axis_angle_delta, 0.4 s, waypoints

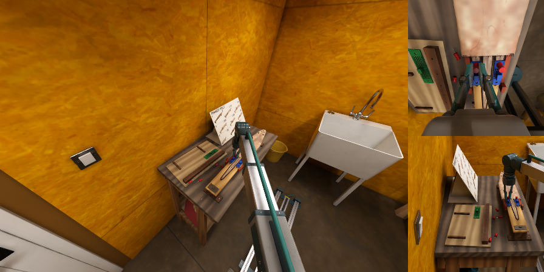R 674 493 98, 0 0 -100, 0 -100 0, 11. Base. Camera 21 226 788, 60 51 -62, 65 -76 0

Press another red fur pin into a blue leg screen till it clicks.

position: 0.0 0.0 0.2; rotation: 0.40 0.09 -0.91 0.3; gripper: 2.6
base: 0.1 0.0 0.0
